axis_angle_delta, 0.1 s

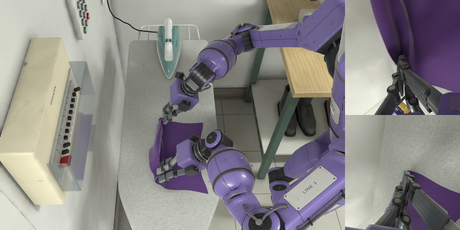R 594 -137 961, 50 1 -86, -86 -3 -50, 0. L 608 90 937, 74 3 -67, -67 -2 -74, 0. Camera 568 683 2072, 0 -59 -81, -100 1 -1

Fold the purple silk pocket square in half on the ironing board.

right position: -0.8 0.1 1.8; rotation: 0.00 0.00 -1.00 2.0
left position: -1.0 0.1 1.3; rotation: 0.00 -0.45 -0.90 2.2
